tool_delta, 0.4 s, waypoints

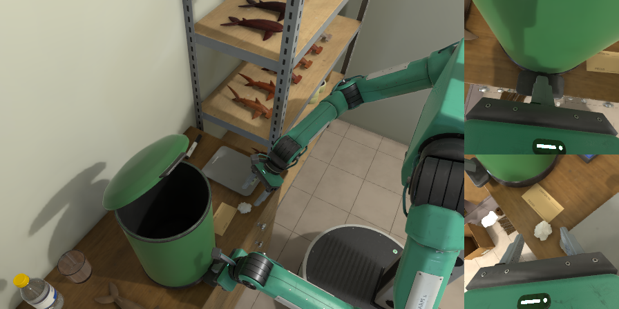R 69 992 639, -51 81 -29, -49 0 87, 70. L -46 1018 386, -52 79 33, 53 0 85, 0. Camera 1079, 0 77 64, 100 0 0

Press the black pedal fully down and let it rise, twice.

R500500500 L501500499
